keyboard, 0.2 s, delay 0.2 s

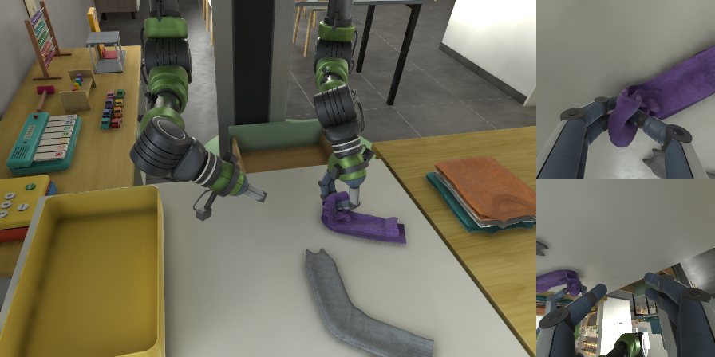R -28 529 589, 31 77 56, -88 0 48, 51, tips 0 -34 146, 12 33 147, -12 33 147. L 184 600 634, -4 100 5, 60 7 -80, 0, tips 0 7 140, 12 -11 144, -12 -11 145. Base. Camera 1416, 3 64 77, 100 -4 0

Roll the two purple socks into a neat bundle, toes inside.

R> x1 L> d5 r7 s3 i5 q4 j5 x1
